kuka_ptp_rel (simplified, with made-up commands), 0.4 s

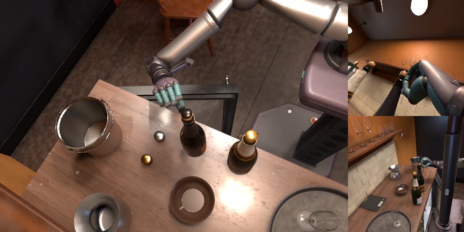R joints -2 83 58 59 51 95 -113, 419 415 1204, -74 65 -17, -13 11 99, 0, tips 18 39 107, 20 49 106, 6 45 63, -10 43 56, -22 42 51. Torso joints 806. Camera 228 628 1855, 29 -27 -92, -88 -46 -14

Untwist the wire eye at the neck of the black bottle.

SET_thumb({thumb_x -1.2, thumb_y -21.9, thumb_z 11.1})
SET_index({index_x -2.1, index_y 16.4, index_z 8.9})
